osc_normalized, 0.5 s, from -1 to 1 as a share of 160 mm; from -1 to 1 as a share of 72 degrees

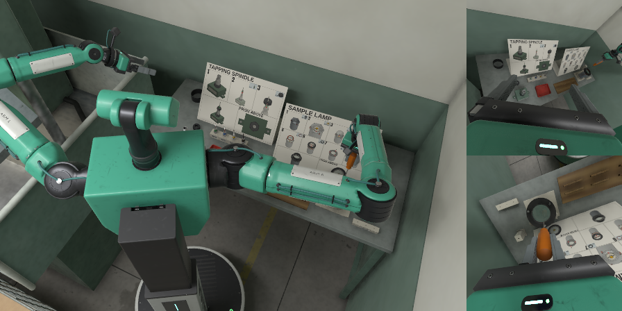R 231 -719 1096, -1 0 -100, 62 78 -1, 25. L 562 43 1346, 23 -78 -58, -85 -45 27, 110. Base. Camera -562 -188 2283, 59 -5 -81, -9 -100 -1

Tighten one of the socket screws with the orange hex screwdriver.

[0.063, -0.047, -0.056, -0.004, 0.000, -0.052, 1.00, 0.000, 0.000, 0.000, 0.000, 0.000, 0.000, -1.00, 0.000, 0.000, 0.000]
